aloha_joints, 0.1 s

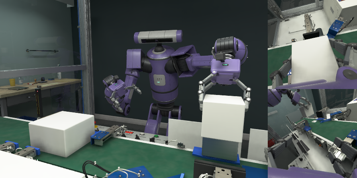R joints 38 12 10 127 -119 82 2, 548 -23 1058, 49 82 -31, 65 -58 -50, 128. L joints 94 74 -52 63 -101 63 12, 824 427 1135, 63 0 -78, 0 -100 0, 115. Torso joints 456. Camera 1497 409 1299, -90 -39 -17, -40 92 -1
[1.638, 1.285, -0.913, 1.092, -1.762, 1.098, 0.204, 0.90, 0.659, 0.216, 0.181, 2.224, -2.071, 1.426, 0.035, 1.00, 0.456]

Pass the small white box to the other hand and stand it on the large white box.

[1.657, 1.284, -0.911, 1.087, -1.764, 1.117, 0.202, 0.78, 0.659, 0.216, 0.181, 2.224, -2.071, 1.426, 0.035, 1.00, 0.456]
